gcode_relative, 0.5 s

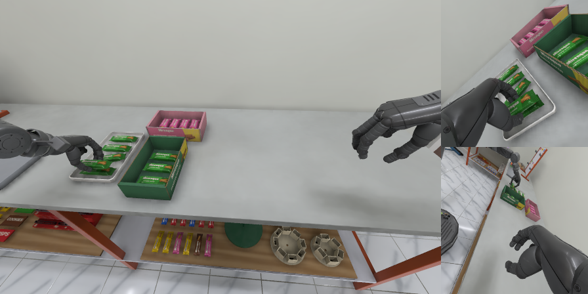R 472 -294 975, 2 4 -100, 31 95 4, 31, tips 15 24 125, 24 70 125, 6 70 125, -10 40 66, -21 39 59. L 543 449 829, 3 0 -100, -100 5 -3, 29, tips 15 -25 124, 23 -69 126, 6 -69 125, -9 -40 62, -21 -39 56. Base. Head 4 28. Camera 204 7 1219, 75 6 -66, 7 -100 -2

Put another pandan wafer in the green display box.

T1 G91 G1 X0.0 Y0.0 Z0.0 A0.0 B0.0 C0.0 S31.5
T2 G91 G1 X26.1 Y-68.6 Z47.6 A-0.3 B-5.9 C-1.1 S14.3
T2 M100 (ring) -0.5 -0.8 -2.8
T2 M100 (little) -0.3 -1.3 -2.9
